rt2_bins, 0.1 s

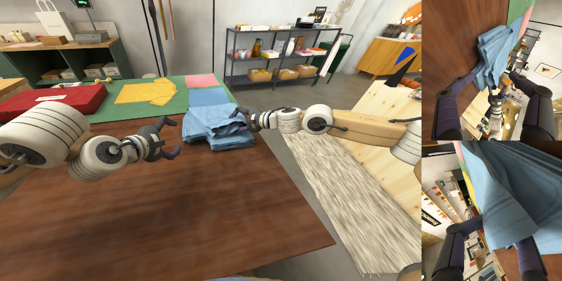R 600 -199 886, 72 55 -43, -50 -2 -86, 3, tips 0 -12 143, 0 8 143. L 473 34 941, 73 -47 -50, 57 2 82, 63, tips 0 40 146, 0 -40 147. Base. Camera 117 -16 1249, 71 -13 -69, -18 -98 0

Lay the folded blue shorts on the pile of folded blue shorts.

0 128 128 129 128 128 128 255 128 125 130 128 132 132 128 128 128 128 128 128 126 128 128 128 128 128 128 128 128 128
